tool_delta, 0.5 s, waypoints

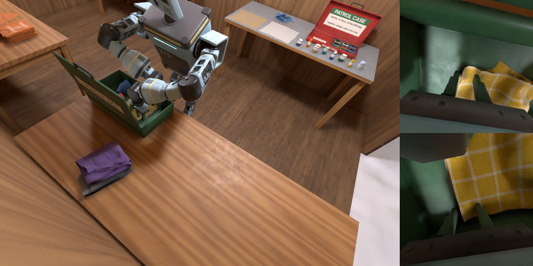R -181 918 854, -5 100 -4, -82 -2 57, 42. L -257 919 753, -1 100 -2, -79 1 61, 32. Base. Camera 941, 9 81 58, 99 -11 0

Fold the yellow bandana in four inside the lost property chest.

R501499503499498499500 L500499503495499499503 B500500500
